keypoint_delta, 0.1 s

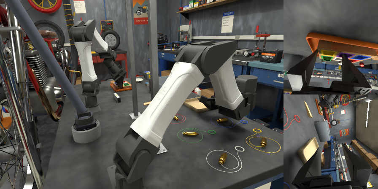R 238 241 700, -38 0 93, 1 -100 0, 66. L -169 319 1142, 53 83 21, -33 -3 94, 74. Camera 347, -2 33 95, 100 6 0

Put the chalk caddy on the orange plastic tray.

R500500500 L499497498502502494498501502
